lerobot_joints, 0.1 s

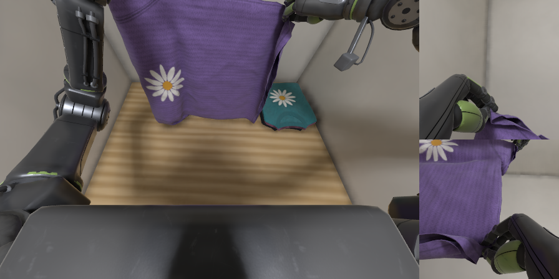R joints 95 68 -72 111 82 -36 -37, 565 -225 485, 85 -2 -53, 20 93 29, 0, tips 17 48 121, 23 60 126, 3 54 124, -12 51 122, -27 53 109. L joints 71 20 -30 117 -15 -101 69, 567 211 603, 90 0 -44, -32 -68 -66, 0, tips 11 -56 117, 23 -54 124, 2 -61 127, -12 -52 122, -28 -53 109. Torso joints 474. Base. Head 0 60. Camera 91 -2 645, 50 0 -87, 0 -100 0
{"right_j1.pos": 94.6, "right_j2.pos": 67.8, "right_j3.pos": -72.2, "right_j4.pos": 111.4, "right_j5.pos": 81.6, "right_j6.pos": -35.8, "right_j7.pos": -37.3, "right_grip.pos": 0, "right_thumb_x.pos": 16.8, "right_thumb_y.pos": 47.6, "right_thumb_z.pos": 121.2, "right_index_x.pos": 22.8, "right_index_y.pos": 60.3, "right_index_z.pos": 126.3, "right_middle_x.pos": 3.4, "right_middle_y.pos": 53.7, "right_middle_z.pos": 123.6, "right_ring_x.pos": -12.1, "right_ring_y.pos": 51.2, "right_ring_z.pos": 121.7, "right_little_x.pos": -27.2, "right_little_y.pos": 53.4, "right_little_z.pos": 109.3, "left_j1.pos": 70.8, "left_j2.pos": 19.8, "left_j3.pos": -29.6, "left_j4.pos": 116.6, "left_j5.pos": -15.0, "left_j6.pos": -100.8, "left_j7.pos": 69.5, "left_grip.pos": 0, "left_thumb_x.pos": 11.2, "left_thumb_y.pos": -56.0, "left_thumb_z.pos": 117.2, "left_index_x.pos": 22.6, "left_index_y.pos": -53.6, "left_index_z.pos": 124.4, "left_middle_x.pos": 1.9, "left_middle_y.pos": -61.4, "left_middle_z.pos": 126.8, "left_ring_x.pos": -12.5, "left_ring_y.pos": -52.0, "left_ring_z.pos": 121.7, "left_little_x.pos": -28.0, "left_little_y.pos": -53.2, "left_little_z.pos": 109.2, "t1.pos": 473.8, "forward.pos": 0.0, "left.pos": 0.0, "turn_left.pos": 0.0, "pan.pos": 0.0, "tilt.pos": 59.9}

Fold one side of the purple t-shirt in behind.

{"right_j1.pos": 93.6, "right_j2.pos": 70.0, "right_j3.pos": -72.2, "right_j4.pos": 114.7, "right_j5.pos": 79.9, "right_j6.pos": -35.6, "right_j7.pos": -33.5, "right_grip.pos": 0, "right_thumb_x.pos": 21.1, "right_thumb_y.pos": 80.6, "right_thumb_z.pos": 98.8, "right_index_x.pos": 19.5, "right_index_y.pos": 33.0, "right_index_z.pos": 113.4, "right_middle_x.pos": 4.9, "right_middle_y.pos": 45.7, "right_middle_z.pos": 119.4, "right_ring_x.pos": -12.1, "right_ring_y.pos": 51.3, "right_ring_z.pos": 121.8, "right_little_x.pos": -27.1, "right_little_y.pos": 53.4, "right_little_z.pos": 109.3, "left_j1.pos": 69.2, "left_j2.pos": 20.3, "left_j3.pos": -29.4, "left_j4.pos": 120.5, "left_j5.pos": -15.1, "left_j6.pos": -103.8, "left_j7.pos": 68.6, "left_grip.pos": 0, "left_thumb_x.pos": 20.3, "left_thumb_y.pos": -78.3, "left_thumb_z.pos": 101.8, "left_index_x.pos": 19.2, "left_index_y.pos": -34.0, "left_index_z.pos": 113.7, "left_middle_x.pos": 4.5, "left_middle_y.pos": -44.1, "left_middle_z.pos": 118.3, "left_ring_x.pos": -12.4, "left_ring_y.pos": -51.4, "left_ring_z.pos": 121.4, "left_little_x.pos": -28.0, "left_little_y.pos": -53.2, "left_little_z.pos": 109.2, "t1.pos": 473.8, "forward.pos": 0.0, "left.pos": 0.0, "turn_left.pos": 0.0, "pan.pos": -0.2, "tilt.pos": 59.9}
